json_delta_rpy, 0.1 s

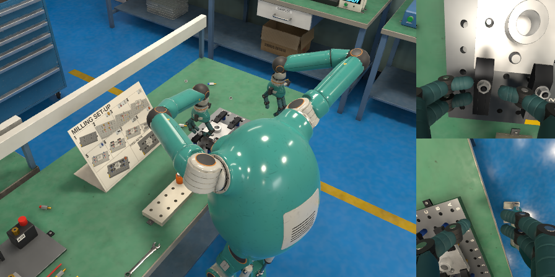R 282 -399 169, 4 1 -100, -100 0 -4, 42, tips 0 -30 146, 12 28 146, -12 29 147. L 442 -108 76, 2 -1 -100, -95 -30 -2, 30, tips 0 24 130, 12 -23 131, -12 -23 131. Base. Camera -661 811 1311, 56 -49 -66, -65 -76 1

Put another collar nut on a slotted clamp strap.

{"left": {"position": {"x": 0.6, "y": -0.3, "z": 3.0}}}
